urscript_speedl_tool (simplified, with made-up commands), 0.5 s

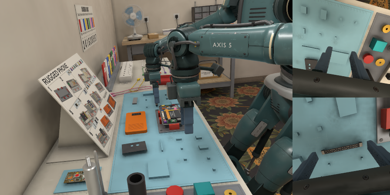R 11 372 1003, 0 100 0, 3 0 -100, 110. L 78 284 535, 0 100 0, 3 0 -100, 40. Base. Camera 408, -3 35 94, 100 9 0

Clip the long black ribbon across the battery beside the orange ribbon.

right: speedl(in_tool([0.000, -0.001, 0.022, 0.00, 0.00, 0.00]), a=5)
right: rq_move(32)
left: speedl(in_tool([0.000, 0.000, 0.000, 0.00, 0.00, 0.00]), a=5)
left: rq_move(162)
set_base([0.000, 0.000, 0.000])
